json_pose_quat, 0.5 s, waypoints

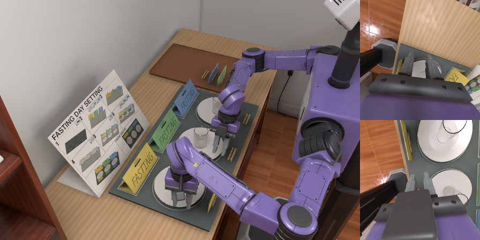R 379 177 137, 3 37 -93, 100 -6 1, 22. L 426 448 163, -4 10 -99, 99 11 -3, 32. Base. Camera 228 1014 1094, 25 -68 -69, -94 -34 0
{"right": {"position": [0.379, 0.177, 0.137], "rotation": [0.128, -0.713, -0.675, -0.142], "gripper": 0.022}, "left": {"position": [0.426, 0.448, 0.163], "rotation": [0.049, -0.667, -0.743, -0.022], "gripper": 0.032}, "base": [0.000, 0.000, 0.000]}

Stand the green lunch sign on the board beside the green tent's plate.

{"right": {"position": [0.433, -0.041, 0.152], "rotation": [0.044, -0.726, -0.685, -0.046]}, "left": {"position": [0.426, 0.448, 0.164]}}
